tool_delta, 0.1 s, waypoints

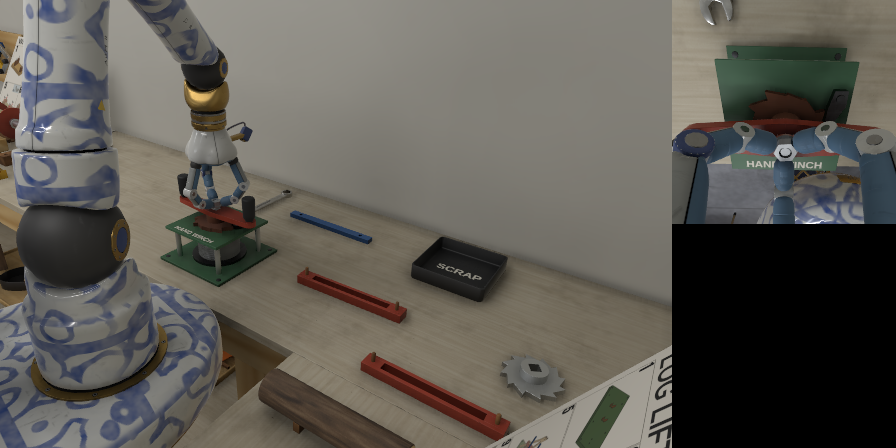R -213 406 860, -1 100 0, 44 1 -90, 17, tips 0 -16 133, 15 9 134, -15 8 134. Base. Camera 517, 1 46 89, 100 -3 0

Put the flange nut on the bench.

R500500500500500500483t500510493i485492488m514492489 B500500500
